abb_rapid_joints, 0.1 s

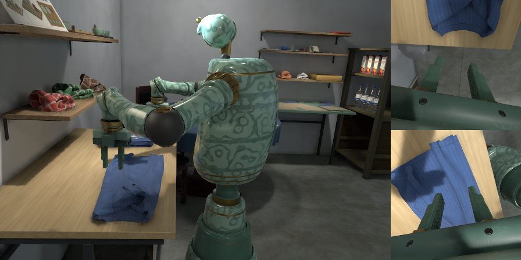R joints 59 60 -59 122 116 -121 7, 388 -276 1005, 1 1 -100, -100 -1 -1, 41. L joints 64 71 -62 122 119 -114 -3, 378 330 1024, 0 -1 -100, -100 -1 0, 41. Torso joints 391. Base. Camera 16 1195 1397, 11 -96 -26, -99 -13 5
T_ROB_R: MoveAbsJ [58.7,60.1,-58.6,122.0,116.3,-120.6,6.9], vmax, fine, tool0;
T_ROB_R: g_MoveTo 40.7;
T_ROB_L: MoveAbsJ [63.9,71.2,-62.3,122.4,118.8,-114.0,-3.0], vmax, fine, tool0;
T_ROB_L: g_MoveTo 40.8;
Set_torso [391.1];
Set_base [0.0,0.0,0.0];

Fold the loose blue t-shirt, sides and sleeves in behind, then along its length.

T_ROB_R: MoveAbsJ [58.8,59.9,-58.7,122.0,116.3,-120.7,7.0], vmax, fine, tool0;
T_ROB_L: MoveAbsJ [63.9,71.2,-62.3,122.4,118.7,-114.0,-3.2], vmax, fine, tool0;
Set_base [-14.6,37.0,-3.4];
